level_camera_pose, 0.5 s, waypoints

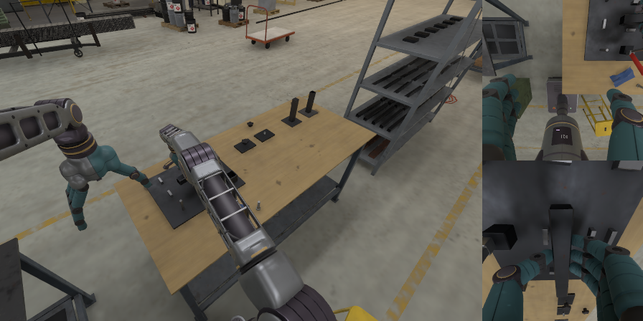R -294 992 922, 13 97 21, -69 -6 73, 34, tips 0 -35 231, 37 27 234, 0 27 235, -37 28 234. L -453 655 472, 0 100 0, 77 0 63, 202, tips 0 120 232, 37 -117 234, 0 -117 234, -37 -117 234. Camera 1991, 0 70 71, 100 0 0
R426748480513597521431494573034t500500500i500500500m500500500r500500500 L387664368500600500577500563202t500500500i500500500m500500500r500500500

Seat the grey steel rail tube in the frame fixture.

R418749470516597520435494576019t500527490i500487495m500485494r500485494
